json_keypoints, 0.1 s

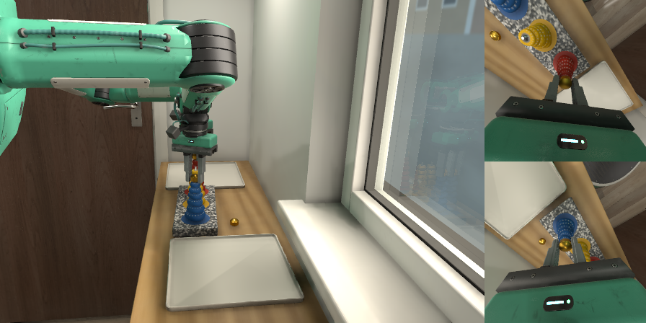R 536 66 149, -1 1 -100, -79 61 1, 25. L 587 261 151, 0 0 -100, -44 90 0, 25. Base. Camera 304 -922 516, 33 89 -30, 94 -34 2
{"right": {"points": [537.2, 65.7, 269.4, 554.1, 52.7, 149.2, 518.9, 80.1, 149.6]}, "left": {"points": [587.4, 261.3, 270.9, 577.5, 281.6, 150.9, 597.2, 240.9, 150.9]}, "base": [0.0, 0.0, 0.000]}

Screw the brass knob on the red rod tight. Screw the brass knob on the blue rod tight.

{"right": {"points": [537.7, 65.8, 269.7, 544.0, 52.0, 149.6, 530.4, 81.6, 149.9]}, "left": {"points": [587.0, 261.0, 271.8, 588.3, 276.9, 151.7, 587.4, 244.0, 151.8]}}
